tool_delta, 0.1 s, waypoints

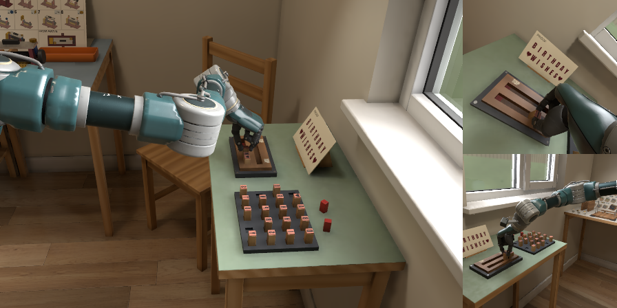R 61 632 1047, -3 100 1, 100 3 7, 4, tips 15 32 124, 16 59 125, 7 45 62, -10 43 56, -22 41 51. Base. Camera 687, 2 53 85, 100 -3 0

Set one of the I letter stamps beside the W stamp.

R497500505498500500496t501509498i501491497m500500500r500500500l500500500 B500500500
